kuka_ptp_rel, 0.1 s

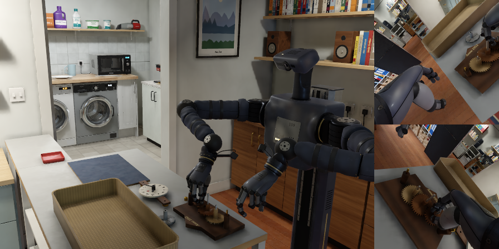R joints 91 35 -104 115 48 -60 70, 514 -46 65, 2 0 -100, 91 42 2, 7, tips 14 34 125, 24 54 126, 6 59 125, -10 42 56, -22 41 51. L joints 84 62 -83 127 57 -73 60, 494 202 130, 0 0 -100, -99 16 0, 52, tips 15 -13 124, 24 -80 126, 6 -81 125, -10 -40 66, -21 -39 60. Torso joints 642. Base. Camera 1219 914 666, -54 -81 -25, -83 55 1

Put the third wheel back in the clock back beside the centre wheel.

R: PTP_REL {A1 0.15, A2 0.03, A3 0.10, A4 0.06, A5 0.22, A6 -0.09, A7 -0.09}
R: GRIP(12.5)
R: SET_thumb({thumb_x -0.1, thumb_y -1.7, thumb_z 0.2})
R: SET_index({index_x 0.1, index_y 1.4, index_z 0.0})
R: SET_middle({middle_x 0.0, middle_y 1.3, middle_z 0.1})
